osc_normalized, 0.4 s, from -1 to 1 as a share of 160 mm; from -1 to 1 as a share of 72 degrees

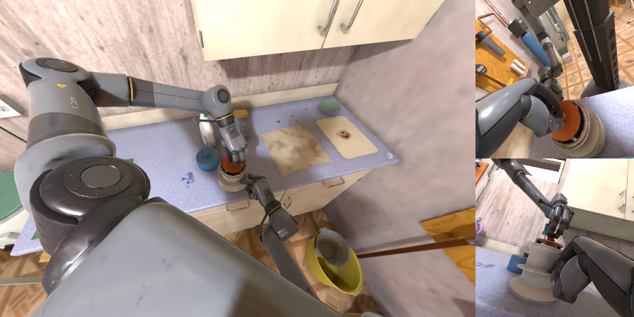R 392 166 60, 22 81 -54, 52 37 77, 0, tips 24 44 81, 24 49 124, 6 44 75, -13 40 67. L 412 234 158, -1 1 -100, 40 92 1, 20, tips 17 -30 123, 25 -66 124, 6 -67 124, -14 -42 56. Base. Head 30 54. Camera 112 38 648, 51 29 -81, 50 -87 0

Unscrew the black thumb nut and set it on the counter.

[0.000, 0.000, 0.000, 0.000, 0.000, 0.000, 1.00, 0.000, 0.000, 0.000, 0.000, 0.007, 0.002, 0.000, 0.000, 0.000, 0.000, 0.000, 0.000, 0.007, -0.001, 0.006, 0.003, -0.004, 0.618, 0.89, 0.000, 0.000, 0.000, 0.000, 0.000, 0.000, 0.000, 0.000, 0.000, 0.000, 0.000, 0.000, 0.000, 0.000, 0.000, 0.000, 0.000]
